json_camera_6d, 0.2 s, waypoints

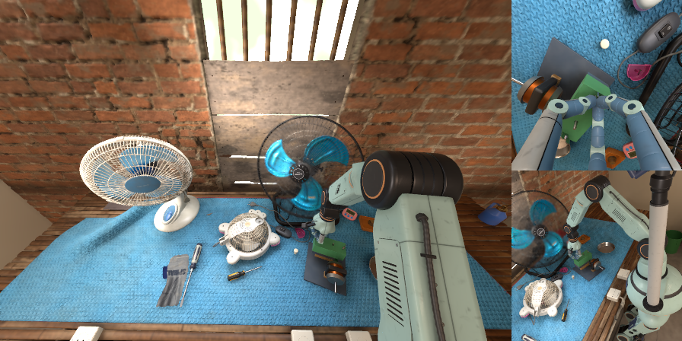R 286 305 777, 0 80 60, 29 -58 76, 0, tips 0 -9 144, 6 4 143, -6 6 144. Base. Camera 1569, 0 -80 -60
{"arm": {"position": [0.286, 0.305, 0.777], "rotation": [-0.958, -0.170, 0.230, 0.286, -0.578, 0.764], "gripper": 0.000, "thumb": [0.000, -0.009, 0.144], "index": [0.006, 0.004, 0.143], "middle": [-0.006, 0.006, 0.144]}, "base": [0.000, 0.000, 0.000]}

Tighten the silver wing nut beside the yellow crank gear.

{"arm": {"position": [0.286, 0.305, 0.776], "rotation": [-0.730, -0.410, 0.547, 0.684, -0.440, 0.582], "gripper": 0.000, "thumb": [0.000, 0.000, 0.140], "index": [-0.005, -0.003, 0.136], "middle": [0.004, -0.003, 0.136]}, "base": [0.000, 0.000, 0.000]}
